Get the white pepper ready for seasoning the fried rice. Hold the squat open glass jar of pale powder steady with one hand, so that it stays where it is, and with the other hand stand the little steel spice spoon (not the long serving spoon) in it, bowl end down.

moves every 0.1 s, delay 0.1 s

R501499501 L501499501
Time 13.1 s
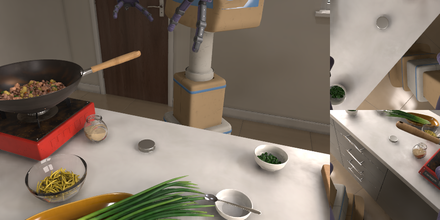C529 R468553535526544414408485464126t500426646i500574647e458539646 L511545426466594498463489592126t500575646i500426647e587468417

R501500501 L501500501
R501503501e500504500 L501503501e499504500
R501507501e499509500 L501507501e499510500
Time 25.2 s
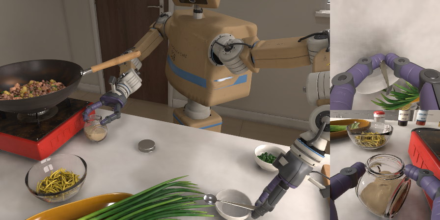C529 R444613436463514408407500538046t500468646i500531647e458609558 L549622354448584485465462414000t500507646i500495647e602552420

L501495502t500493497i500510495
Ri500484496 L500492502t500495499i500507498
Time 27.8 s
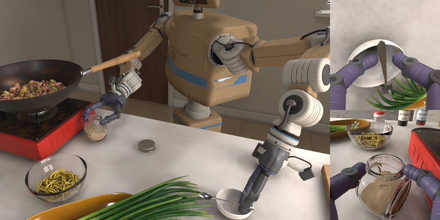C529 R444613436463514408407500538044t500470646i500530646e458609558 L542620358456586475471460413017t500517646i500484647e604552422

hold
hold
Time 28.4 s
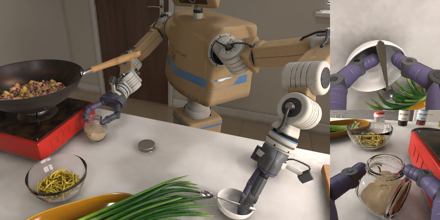C529 R444613436463514408407500538044t500470646i500530646e458609558 L541621357456586475471460413014t500516646i500485646e604552422

hold
Lt500496500i500504500
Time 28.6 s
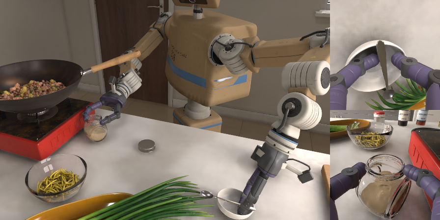C529 R444613436463514408407500538044t500470646i500530646e458609558 L541621357456586475471460413013t500516646i500486646e604552422

Lt500496500i500505500
Lt500496500
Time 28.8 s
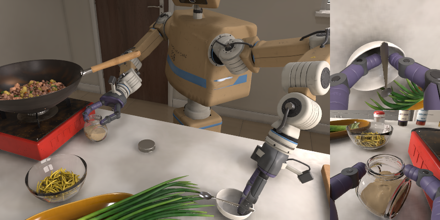C529 R444613436463514408407500538044t500470646i500530646e458609558 L541621357456586475471460413007t500512646i500489646e604552422

Lt500496500i500504500
Lt500495500i500505500
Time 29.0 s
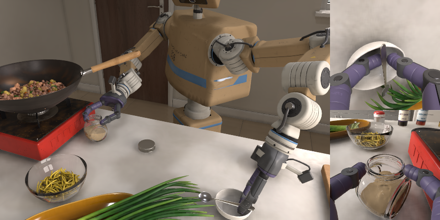C529 R444613436463514408407500538044t500470646i500530646e458609558 L541621357456586475471460413002t500510646i500491646e604552422

Lt500499500i500501500
Lt500496498i500507497
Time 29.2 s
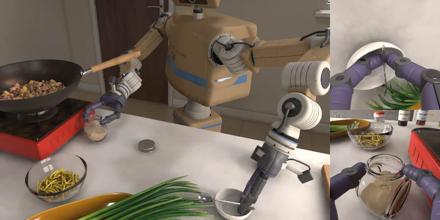C529 R444613436463514408407500538044t500470646i500530646e458609558 L541621357456586475471460413000t500508646i500492647e604552422

Lt500492495i500513493
Lt500490495i500515492
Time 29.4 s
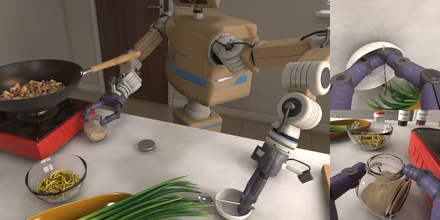C529 R444613436463514408407500538044t500470646i500530646e458609558 L541621357456586475471459413000t500508646i500493647e604552422

hold
L500497502t500490496i500515493
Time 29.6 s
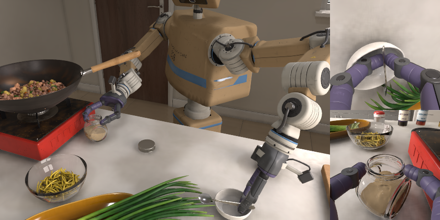C529 R444613436463514408407500538044t500470646i500530646e458609558 L541621357456586475471459413000t500507645i500494646e604552422

L500495502
L501493502
